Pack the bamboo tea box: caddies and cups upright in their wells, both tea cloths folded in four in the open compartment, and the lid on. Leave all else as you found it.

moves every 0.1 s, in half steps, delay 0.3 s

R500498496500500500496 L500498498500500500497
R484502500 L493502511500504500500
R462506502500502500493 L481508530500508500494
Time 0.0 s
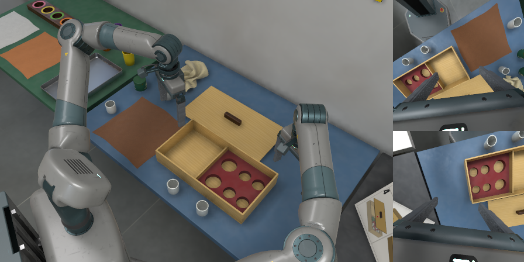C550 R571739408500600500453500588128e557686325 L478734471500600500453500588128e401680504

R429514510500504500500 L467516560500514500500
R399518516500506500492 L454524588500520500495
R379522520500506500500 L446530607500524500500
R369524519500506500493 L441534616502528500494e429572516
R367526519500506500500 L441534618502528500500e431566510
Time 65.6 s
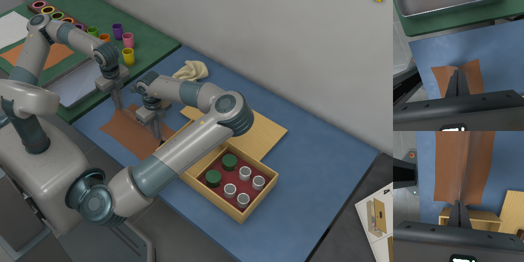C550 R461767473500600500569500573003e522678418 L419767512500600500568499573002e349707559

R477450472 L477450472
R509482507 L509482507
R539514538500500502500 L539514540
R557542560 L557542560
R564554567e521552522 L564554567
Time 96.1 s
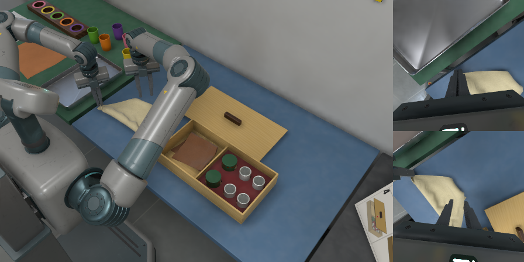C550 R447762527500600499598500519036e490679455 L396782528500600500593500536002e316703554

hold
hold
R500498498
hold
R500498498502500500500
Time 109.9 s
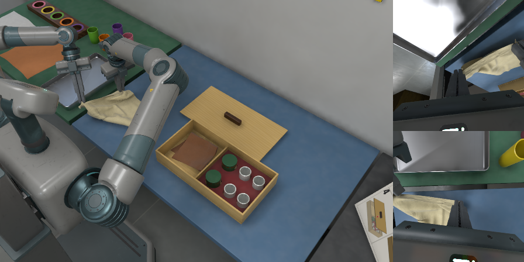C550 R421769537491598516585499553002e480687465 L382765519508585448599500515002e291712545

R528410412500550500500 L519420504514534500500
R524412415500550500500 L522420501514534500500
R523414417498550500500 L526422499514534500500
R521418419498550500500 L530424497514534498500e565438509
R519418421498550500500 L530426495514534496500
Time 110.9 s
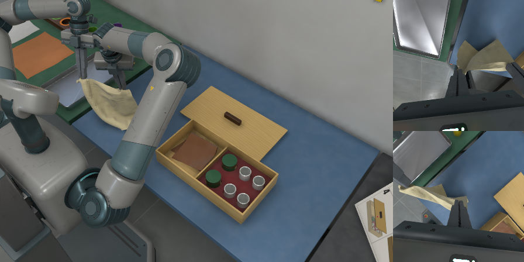C550 R430736506502598519599500489002e486651434 L391735521490594466595500470002e315689550

R515426434500550500500 L534432482513532492500e553448488
R515428438500550500500 L532432478513534492500e549448486
R515430442500548500500 L530434478511534493500e547454487
R515440452500542500500 L526442479509530493500
R514452462500534500500 L520456482507522495500
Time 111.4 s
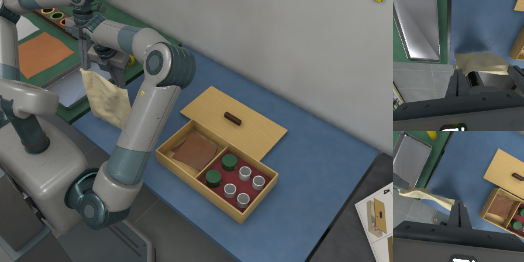C550 R433722493508598517589500455002e482639419 L398721518487597478586500449002e327679548

R509470477498522498500 L513472486506514495500
hold
L502494496
hold
hold
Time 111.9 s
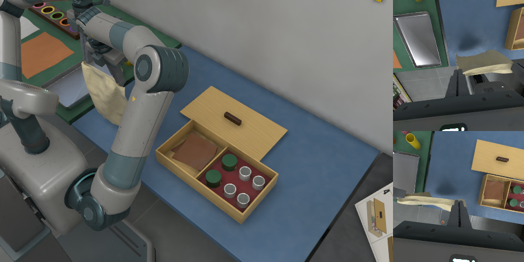C550 R435713486512598515577500436002e479634411 L402713515488598485577500436002e332673546

hold
hold
hold
R502500496 L502498496
R501500494
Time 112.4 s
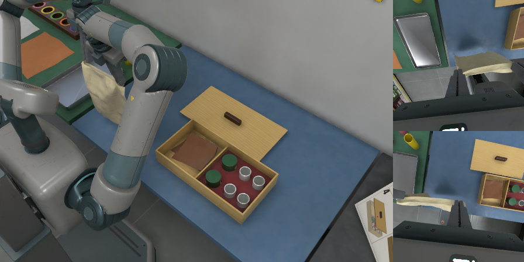C550 R435713486513598514577499436002e479634411 L402713515488598485577500436002e332673546

hold
hold
hold
hold
hold
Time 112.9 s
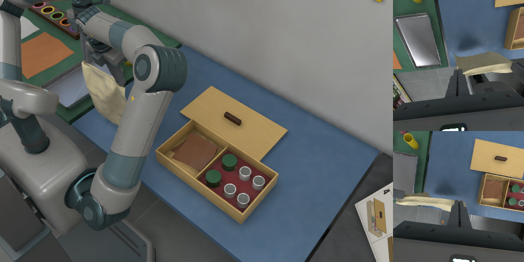C550 R436713486513598514577499436002e479634410 L402713515488598485577500436002e332673546

hold
hold
hold
hold
R502522500e501504506 L502524498
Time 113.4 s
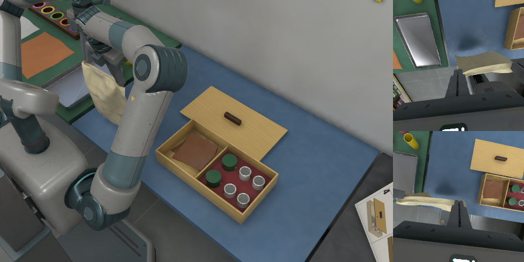C550 R435713486513598514577499436002e479634410 L402713515488598485577500436002e332673546

R504550504e504510516 L504550502
R514578513e511518529 L514578513
R525590527e519528542 L523588526
R539586542e524534550 L539586542
R551578555 L549578555
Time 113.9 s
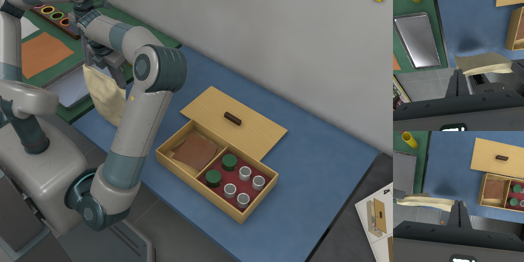C550 R436719487513598514577499436002e479635412 L403719516488598485577500436002e332676548

R555572560 L555572562
R557572562502500500500 L556572564e540538519
R555574562 L555574562502500500500e542538517
R553574560 L555576560e542536515
R553576558 L553578560
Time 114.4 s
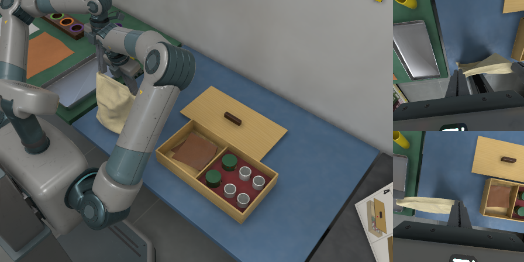C550 R447737499512598514577499436002e484642423 L413737528488598485577500436002e338685553

R555576560 L553578560
R553578560 L553578560
R553578560 L553578558
R553578558 L553578558e552542510
R553578558 L553578558e553540508
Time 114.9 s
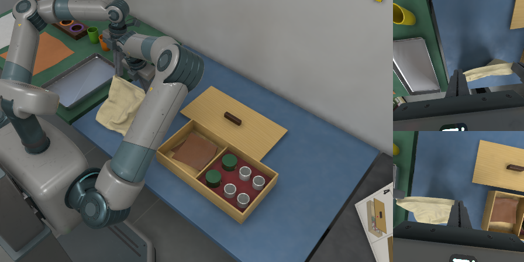C550 R457752511512598514577499436002e489653434 L423752539487598485577500436002e347693556

R553578558 L553576560e555540506
R553578558 L553578560e555542504
R553578558 L553578558
R553576556 L551578557
R548570551 L546570551
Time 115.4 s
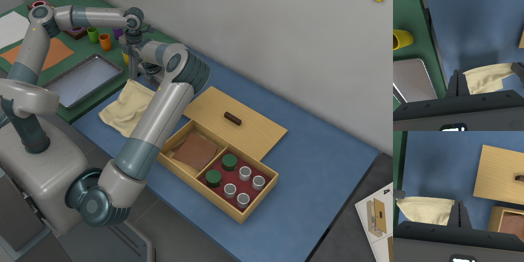C550 R467768523512598514577499436002e493667444 L434768552487598485577500436002e357701557

R539560544 L539558544
R525538527 L525538527
L514518513
R504502502
hold
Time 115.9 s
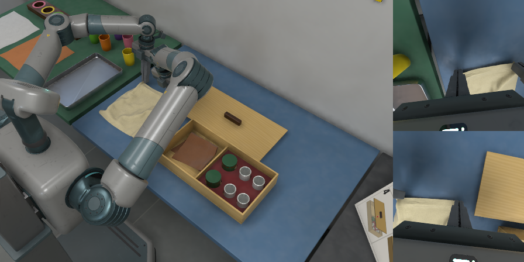C550 R477782534512598514577499436002e495680452 L443782563488598485577500436002e367710557

hold
hold
hold
hold
R500498498
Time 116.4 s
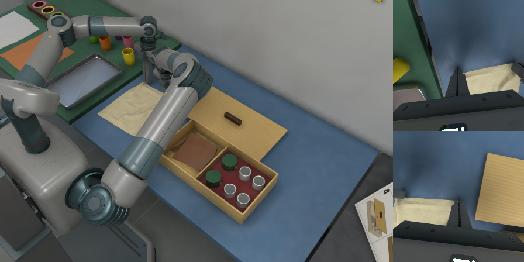C550 R477783534513598515577499436002e495680452 L443783563488598485577500436002e368710557

hold
R500498500
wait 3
R504504504 L495502491
R511510509 L488508483
R511510511 L488510483
R507506505500500500536 L493506489500500500536
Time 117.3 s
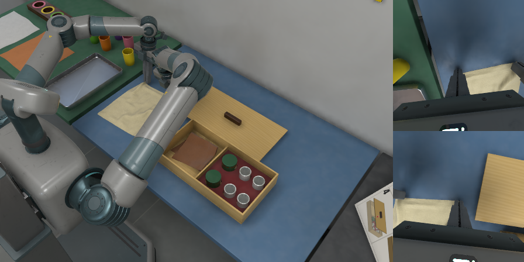C550 R477783535513598515577500436002e495681452 L443783563488598485577500436002e368710557

R502502502
L500496498
L500496498
R500496498 L500494498
R497474494 L502476500e510488497
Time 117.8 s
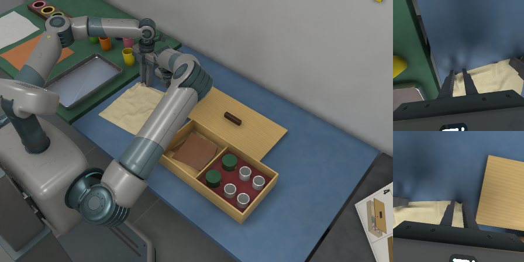C550 R479784536512598514577499436038e496683453 L442785561488598486577500436038e366711558

R495444493 L504448502e509470493
R492406485500494500500 L504412502500496500500
R488388479500488500500e498446466 L502390500502490500500
R485400472498474500500e504454465 L495398494504478500500
R480426468494462501500 L486422487504468502500
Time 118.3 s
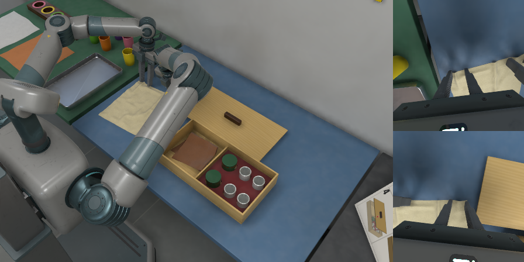C550 R478780536513598514577499436038e495679451 L442780562488598485577500436038e366707557

R480458466492454501500 L480452482506460501500
R480474466492452501500 L475472479506456501500
R480486466494450499500 L475484477506454501500
R482490464494450499500 L475488475506452501500e464488502
R480494464494450499500 L475492475506452501500e464484500
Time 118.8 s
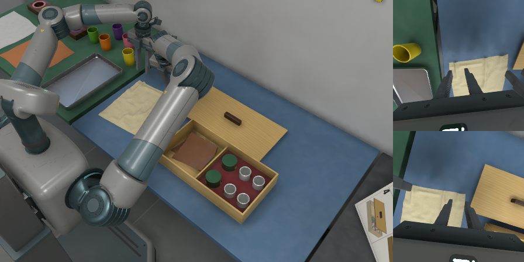C550 R475764531509599514589498455038e497672444 L440764561491599486587502452038e362699556

R482498464492450501500 L475496475506454501500
R482500466492450501500 L475498477504454502500
R482500466492450501500 L475500477504454502500
R482498466494450499500 L475498477506454499500
R482498466494452499500 L473498475506454499500
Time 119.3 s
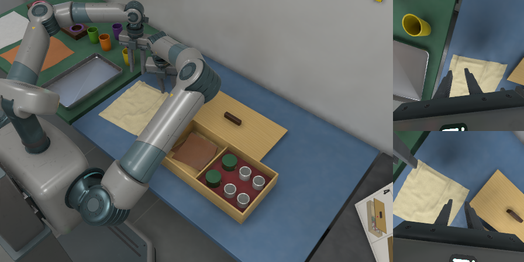C550 R471762524505599512599496489038e502673441 L435762556494599489598504483038e353696556

R482498464494452501500 L473496475506454501500e470488497
R482498464492450501500 L473498475506454501500e469484495
R482498464492450501500 L475498477506454501500
R484498466492450499500 L473498477506454501500
R482498466494450499500 L473498477506454501500
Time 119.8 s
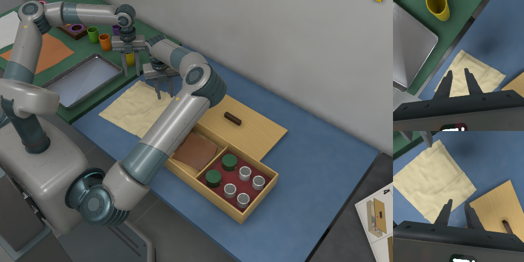C550 R467762517502600508596496527038e505675439 L429762551498600492598504519038e346694556

R482500466494450499500e508510499 L473498477506454501500
R482500466494450501500e508510499 L473498477506454501500
R484498464492452501500 L475498475506454501500
R486498469492458501500 L473496475506454501500
R489498475494468501500 L473498477504456502500
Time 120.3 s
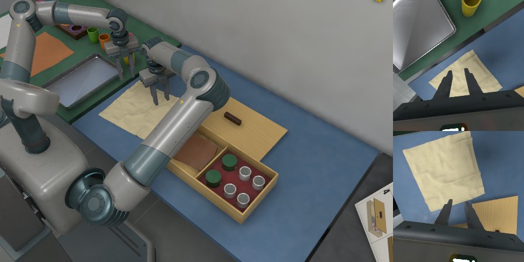C550 R463762511501600504582497557038e508676438 L425763548499600495588503547038e339691555

R492498485498480500500 L478498480504462500500
R497498490 L482498484504470500500e489490495
R499498494500496500500 L491498489502480500500e496490496
L495498493
hold
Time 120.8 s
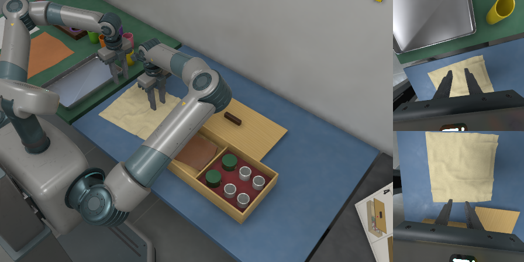C550 R461762506500600500566500576038e509678438 L419763543500600499568500573038e335689554

hold
hold
R500498498
R502500498 L500500496
R506514501500496500500 L499514492502496500500
R513534505500490500500 L499534488502490500500
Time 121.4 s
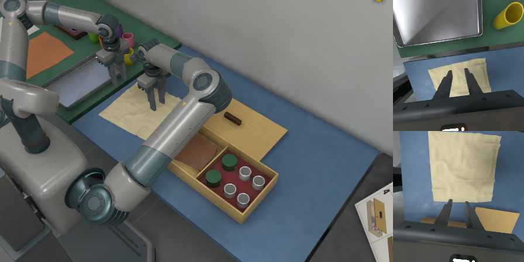C550 R461762506500600500565500576038e509678438 L418763543500600500565500576038e334688554

R519560508500484500500 L496558484500484500500
R521580510500480500500 L496578482500480500500
R519588508 L496588484500484500500
R511586505502490500500e508552519 L499586488e517536512
R504572500 L499572494500496500500
R500556498 L500554496
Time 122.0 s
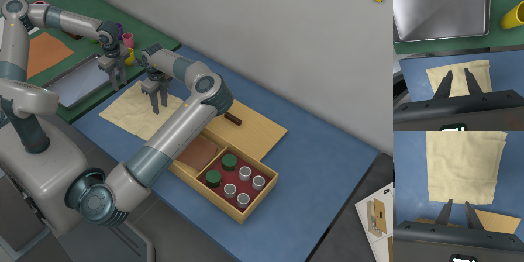C550 R464772508500600499558501581038e511686440 L418772541500600500558500581038e335693556

R500532498 L500530496
R500516498500500500462 L500514496500500500462
R500502498 L500502498
L500500498
hold
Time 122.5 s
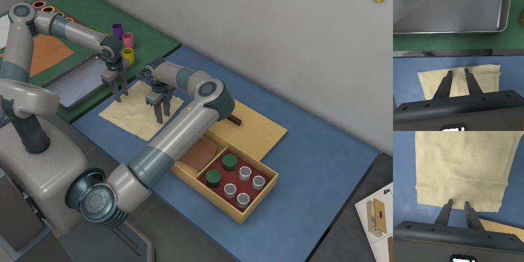C550 R465785508500600500556500583036e512691442 L418785540500600500556500583038e337698557

hold
hold
R500474498 L500474498
R500446498 L502446500
R502412504 L506412503e497460488
R509392511 L511392509e500452486
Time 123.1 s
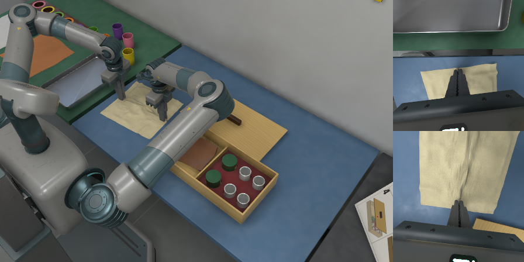C550 R465785508500600500556500583002e512691442 L418785540500600500556500583002e337698557

R519390528 L521390526e510450485
R531396545 L531396545
R541408560 L541406560
R543420561 L543418561
R522448530 L524446531
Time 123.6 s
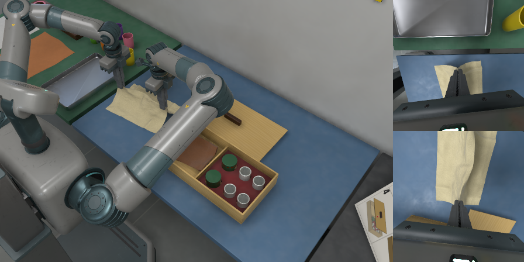C550 R467765512500600500556500583002e510683440 L421765543500600500556500583002e337689554

R495478489 L495478489
R468512447e510486479 L466512448e476498499
R451536425 L451536423e464506500
R446554414 L444554416
R444566414 L444564416
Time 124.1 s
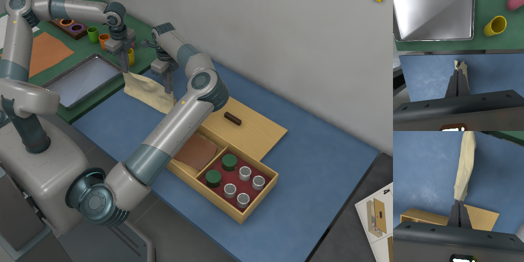C550 R470756517500600500556500583002e507680441 L424756548500600500556500583002e339686553

R446572416 L446570418
R446574418 L448574417
R448576419 L446576418e487524506
R449574421 L449574421e493526507
R454566429 L454566429e497524506
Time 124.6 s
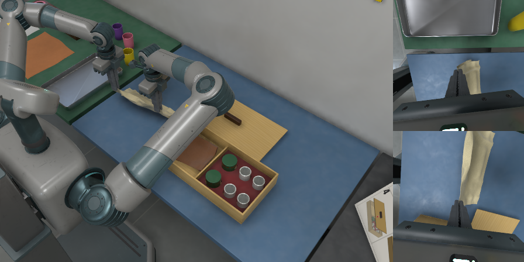C550 R459769500500600500556500583002e511680437 L413769532500600501556500583002e331690554

R461556440 L461556440
R475536461 L475536461
R487518477
L497504490
hold
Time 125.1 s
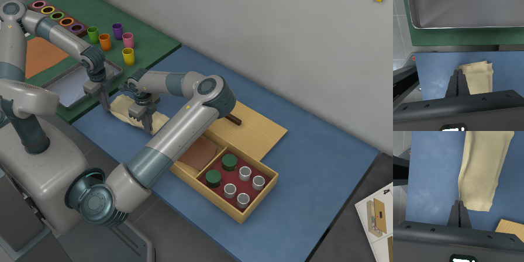C550 R450782487500600500556500583002e512683438 L404782518500600500556500583002e330694555

hold
hold
R500498498500500500525 L500498498500500500525
R500496498 L500496498
hold
R500490498 L500490498
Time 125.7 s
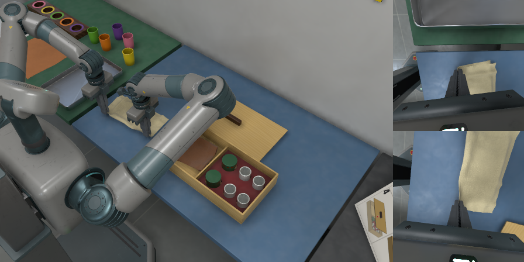C550 R450783486500600500556500583008e512684438 L403783517500600500556500583002e330695555

R500470498e495480493 L500474498
R500444500500498500500 L500450498
R497422506500488500500 L502420498
R491416513500476500505 L500396500
R488430519500462500500 L498386516500502500500e471450475
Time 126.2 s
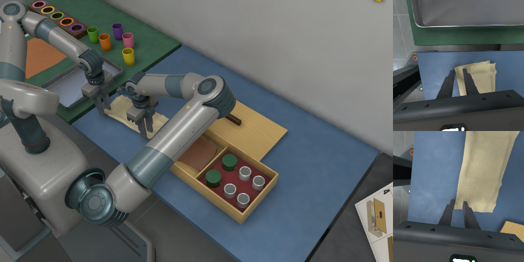C550 R450779487500600500556500583027e511681437 L403780518500600500556500583027e329693555

R485452524500456500508 L493392541500504502503e461464478
R483472526500452500500 L490416572500506502500e454486485
R483484528500452500503 L485444596500508500500
R483490528502452500500 L483466615500510500500
R485496528502452500503 L482478621502510500505
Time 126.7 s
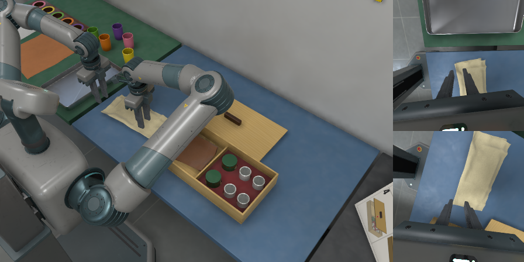C550 R448767490500600500538500593035e509677437 L403761521500600500557500582030e322685550

R485498528502450500500 L482482623502510502500
R485498526500450500503 L483484617502510502500e484518502
R483498526500452500500 L486486602502510500500e488514501
R483498526500452500500 L489488580e494506501
R483500528500452500500 L494492549504504500500
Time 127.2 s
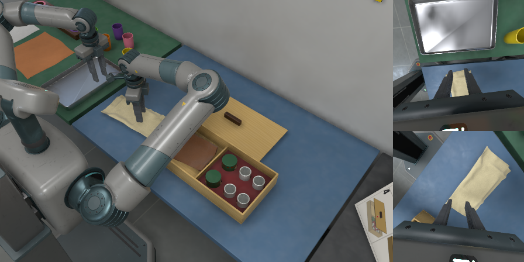C550 R444766496500600500504500600044e507682442 L399754545500600499562501578035e314691550

R483500528500452500506 L497494523
R485500528500452500500e483518526
R485498526502452500500
R485498528502452500500
R483498526502450500505
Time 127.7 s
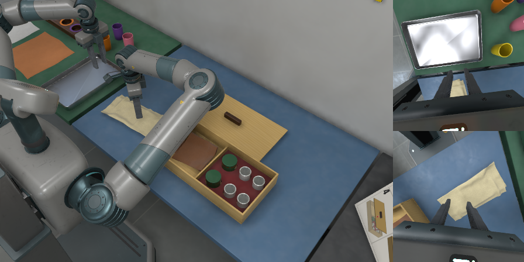C550 R441766502500600499470501595050e504686448 L398753558500600500565500576035e313692550

R483500528500450500500
R483500526500452500503
R483498528500452500500
R485498526500454500500
R487498524502458500500
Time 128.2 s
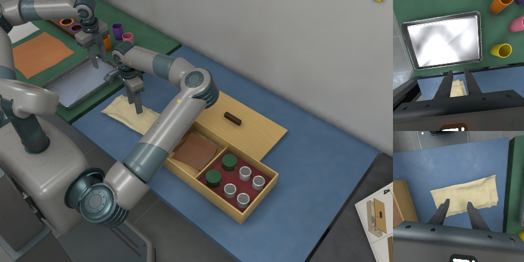C550 R438766509500600500439500579058e500689453 L398753558500600500565500576035e313692550

R490498517502468500500
R493498509502480500500
hold
hold
hold
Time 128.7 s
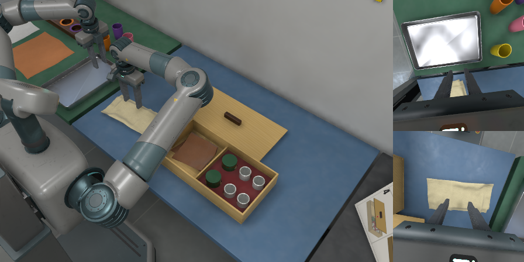C550 R435766514500600500418500558058e497692457 L398753558500600500565500576035e313692550

R500498498500500500500
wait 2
R500522496
R499548494
R499578492500502500500e505542511
R499590494e504548514
R497584494e503546512
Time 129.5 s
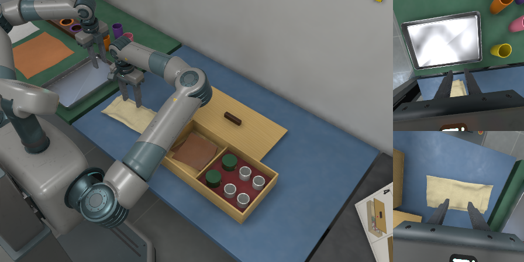C550 R434767514500600500417500556058e497694457 L398753558500600500565500576035e313692550

R497568494e503542510
R500542496e503528506
R500518496500500500460
R500504498500500500490
R500500498500500500490
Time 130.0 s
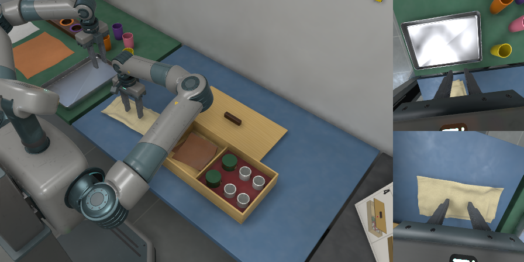C550 R434784513500600500418500557058e498702459 L398753558500600500565500576035e313692550

R500500498500500500490
R502500498500500500490
R502500498500500500490
R502500498500500500490
R502500498500500500490
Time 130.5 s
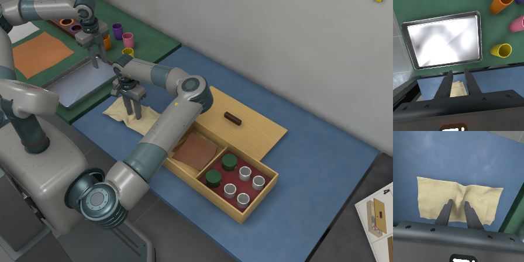C550 R434785513500600500418500557031e498702459 L398753558500600500565500576035e313692550

R502500496500500500490
R502500496500500500491
R502500496500500500494
R502500498500500500495
R500500498
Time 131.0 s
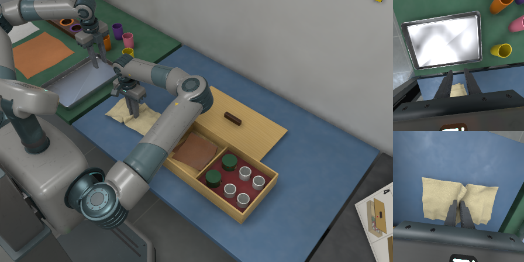C550 R434785514500600500418500557009e498702459 L398753558500600500565500576035e313692550

hold
hold
R500500498500500500490
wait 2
R502476496
R502448496
R502408498500504500500
R500380498500510500500
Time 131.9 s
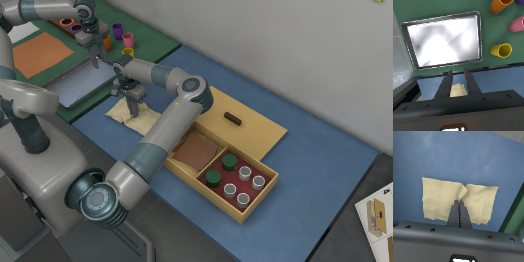C550 R434785513500600500418500557004e498702459 L398753558500600500565500576035e313692550

R500364498500518500500
R500360498500526500500e481416478
R500360496500534500500
R504364496500540500500
R509376489500544500500
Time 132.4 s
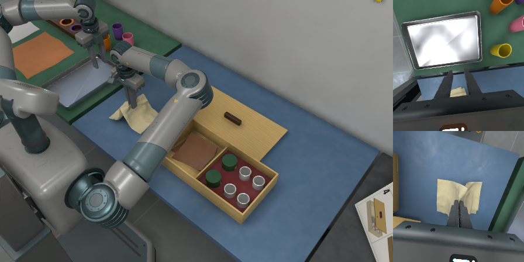C550 R434765514500600500421500562004e497690456 L398753558500600500565500576035e313692550

R520394484500546500500
R533414476500548500500
R547434468500548500500
R560452461500548500500
R571468454500548500500e543472439
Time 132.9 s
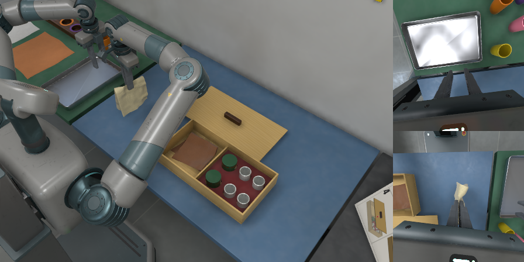C550 R436740512500600500442500582004e495675449 L397753558500600500565500576035e313692550

R580480446500548500500e551478432
R586490442500548500500e554484427
R588496440500548500500e558492425
R592498439498548500500e556496425
R592498439498548500500
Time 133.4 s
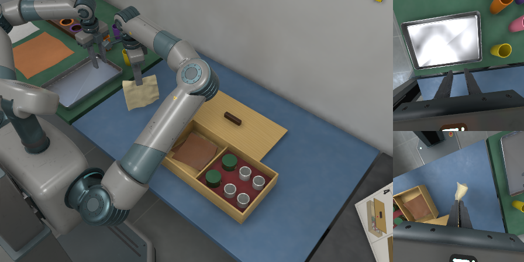C550 R449732504500600500473500596004e504669436 L398753558500600500565500576035e313692550

R592498439498548500500
R590498439500548498500
R590498439500548498500
R590498439500548498500e539502419
R592498441500548500500e537504419
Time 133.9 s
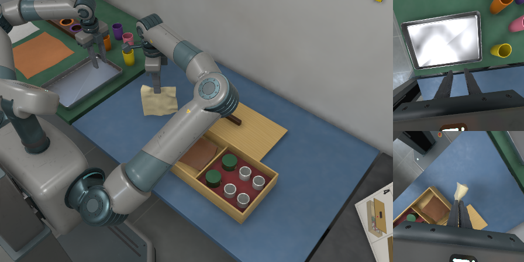C550 R470731491499600500510500600004e515668419 L398753558500600500565500576035e313692550

R592498441500548500500e533504420
R592498439500548500500e531508422
R590498439500548500500e529510422
R588498442500546500500e526512427
R577498449500540500500
